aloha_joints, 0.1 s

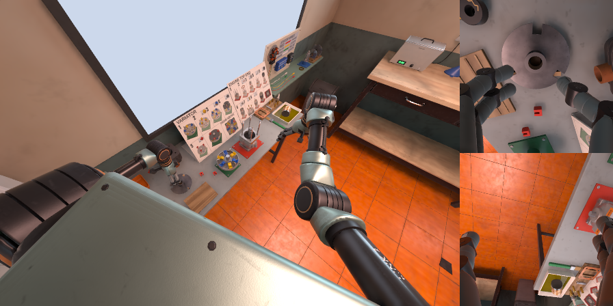R joints 46 -19 59 -14 -101 -78, 637 -62 291, 9 2 -100, 2 100 2, 126, tips 0 -75 146, 12 74 147, -12 74 147. L joints -22 46 103 44 -77 -122, 317 438 110, 0 -1 -100, 67 74 -1, 47, tips 0 32 146, 12 -33 147, -12 -31 147. Torso joints 904. Base. Camera 118 32 854, 51 23 -83, 41 -91 0
[-0.387, 0.805, 1.801, 0.760, -1.348, -2.135, 0.37, 0.000, 0.032, 0.146, 0.012, -0.033, 0.147, -0.012, -0.031, 0.147, 0.799, -0.339, 1.038, -0.239, -1.759, -1.368, 1.00, 0.000, -0.075, 0.146, 0.012, 0.074, 0.147, -0.012, 0.074, 0.147, 0.904, 0.000, 0.000, 0.000]

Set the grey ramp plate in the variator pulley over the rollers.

[-0.366, 0.738, 1.754, 0.696, -1.341, -2.176, 0.41, 0.000, 0.035, 0.146, 0.012, -0.034, 0.146, -0.012, -0.034, 0.147, 0.799, -0.339, 1.038, -0.239, -1.759, -1.368, 1.00, 0.000, -0.075, 0.146, 0.012, 0.074, 0.147, -0.012, 0.074, 0.147, 0.905, 0.000, 0.000, 0.000]
